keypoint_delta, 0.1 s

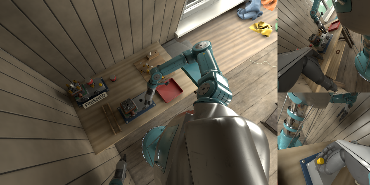R 53 901 278, 2 100 -1, -46 0 -89, 29, tips 16 24 124, 24 69 125, 6 68 125. L -104 819 -132, 0 100 0, -4 0 -100, 64, tips 15 7 124, 15 -100 125, 7 -44 75. Base. Camera 993, -3 94 35, 100 3 0

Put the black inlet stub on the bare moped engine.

R500500500503500505498500495t499498500i499503501m500504500 L500500500500500495500500504t500500500i500499500m500500500 B500500500
